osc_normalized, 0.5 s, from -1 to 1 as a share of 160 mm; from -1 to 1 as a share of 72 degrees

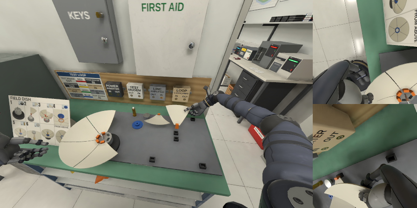R 604 -389 982, 13 97 -22, 29 -25 -92, 0, tips 15 39 124, 23 52 125, 7 52 125, -10 43 56, -22 42 50. L 507 364 1050, 4 -86 -50, 9 -50 86, 26, tips 15 -26 125, 23 -68 126, 7 -67 125, -10 -40 66, -21 -39 60. Base. Camera 133 -26 1469, 76 -24 -61, -30 -95 0

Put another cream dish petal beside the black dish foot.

[-0.074, 0.160, 0.229, -0.005, -0.011, -0.050, 1.00, 0.000, 0.000, 0.000, 0.000, 0.000, 0.000, 0.000, 0.000, 0.000, 0.000, 0.000, 0.000, 0.000, 0.000, 0.000, 0.000, 0.000, 0.000, 0.000, 0.000, 0.000, 0.45, 0.000, 0.000, 0.000, 0.000, 0.000, 0.000, 0.000, 0.000, 0.000, 0.000, 0.000, 0.000, 0.000, 0.000, 0.000, 0.000, 0.000, 0.000]
